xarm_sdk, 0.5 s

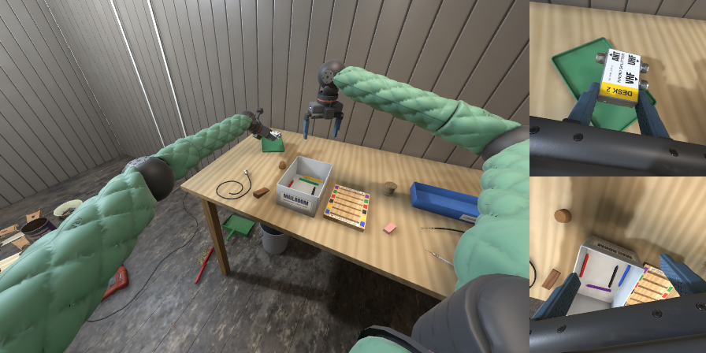R 702 -500 204, 0 0 -100, -24 -97 0, 110. L 1012 -417 75, 33 -69 -64, -90 -43 0, 50. Camera 145 -41 516, 74 -30 -60, -37 -93 0
right.set_servo_cartesian([702.0, -500.1, 203.5, -180.0, -0.1, -13.8])
right.set_gripper_position(850)
left.set_servo_cartesian([1011.5, -417.3, 74.9, 179.8, -50.1, -64.5])
left.set_gripper_position(383)

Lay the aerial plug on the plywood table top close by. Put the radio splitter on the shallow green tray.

right.set_servo_cartesian([702.0, -499.8, 203.4, -180.0, -0.1, -13.8])
left.set_servo_cartesian([1011.8, -416.3, 31.9, 179.8, -50.2, -64.5])
left.set_gripper_position(306)
